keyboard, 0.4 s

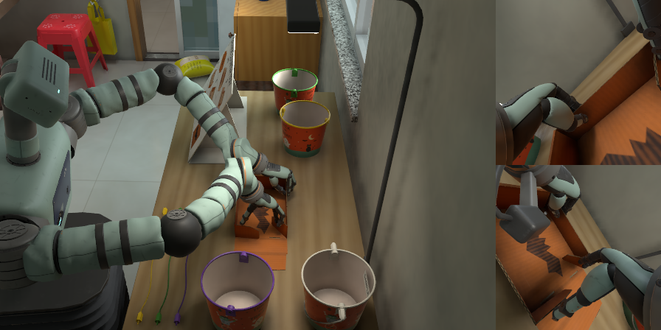R 32 983 977, -19 98 -5, 96 19 21, 81, tips 13 -11 103, 17 88 104, 3 89 105. L 111 1004 1119, 28 96 1, -96 28 -2, 0, tips 13 -34 103, 18 -41 105, 5 -43 104. Base. Camera 1041, 0 63 78, 100 0 0

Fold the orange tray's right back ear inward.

R> d5 r4 w5
